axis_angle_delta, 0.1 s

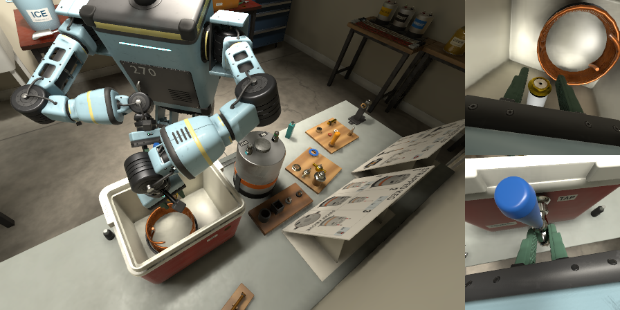R 388 78 915, 62 34 -71, 67 -70 25, 20. L 500 187 924, -25 9 -96, 69 -68 -24, 45. Base. Camera 807 392 1542, -64 -8 -76, -19 98 6

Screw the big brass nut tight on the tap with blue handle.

right position: 0.0 0.1 0.0; rotation: -0.70 -0.72 -0.04 13.0; gripper: 0.0
left position: 0.0 -0.2 0.1; rotation: 0.72 0.69 0.04 13.0
base: 0.0 0.0 0.0
